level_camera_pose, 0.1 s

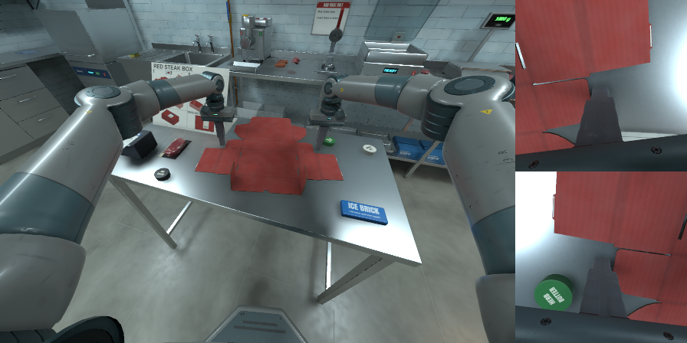R 273 472 630, -1 100 0, -100 -1 9, 0. L -165 473 666, 0 100 0, -100 0 8, 0. Base. Head 4 45. Camera 486, 0 71 71, 100 0 0
R568618407499600500400499509000 L459618416500600500400500508000 B500500500 E500500

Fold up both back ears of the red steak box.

R566618407500600500400499509000 L460619416500600500400500508000
